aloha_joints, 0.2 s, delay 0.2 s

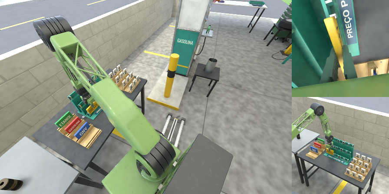R joints 2 58 110 -1 12 -107, 810 -25 76, 0 0 -100, -96 -28 0, 12. Torso joints 815. Base. Camera -8 136 966, 44 -50 -75, -75 -66 0
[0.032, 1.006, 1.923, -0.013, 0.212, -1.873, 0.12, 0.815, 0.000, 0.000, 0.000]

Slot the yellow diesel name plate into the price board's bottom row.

[0.032, 1.010, 1.922, -0.016, 0.208, -1.871, 0.07, 0.815, 0.000, 0.000, 0.000]
